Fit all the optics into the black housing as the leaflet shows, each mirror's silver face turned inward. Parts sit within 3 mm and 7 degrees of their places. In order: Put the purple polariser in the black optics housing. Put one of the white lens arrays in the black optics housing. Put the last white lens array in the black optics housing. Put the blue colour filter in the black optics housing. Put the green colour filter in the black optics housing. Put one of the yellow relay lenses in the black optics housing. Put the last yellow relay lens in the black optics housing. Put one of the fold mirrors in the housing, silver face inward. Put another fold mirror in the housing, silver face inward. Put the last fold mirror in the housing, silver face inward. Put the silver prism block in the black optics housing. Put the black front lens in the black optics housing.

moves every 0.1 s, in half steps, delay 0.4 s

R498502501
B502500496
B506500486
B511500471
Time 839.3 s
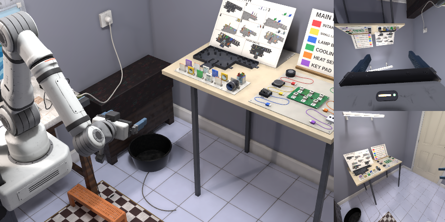C534 R450709552538530587409496541110e378630553

B516500454
B521499437
R498500500 B525499421
B529499408
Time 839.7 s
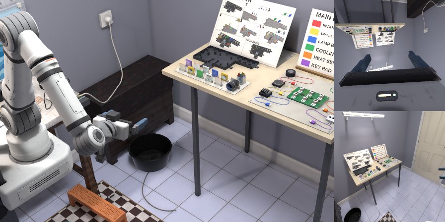C534 R451709552539530587409496542110e379630554

B534499395
R497502497 B540500381
R498502500500502500500 B543503372
B541507369
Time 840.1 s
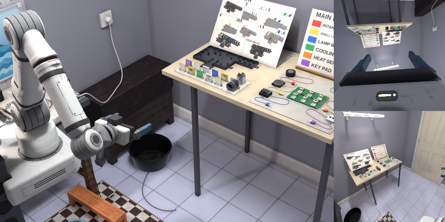C534 R455709545549531582415496552110e383630554

B539509367
B535512370
B530515378
R492500500 B525518393
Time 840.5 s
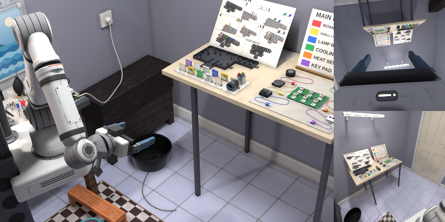C534 R460709528564531571427496568110e391630551

B518521411
R493500503
B508524443
B512524456
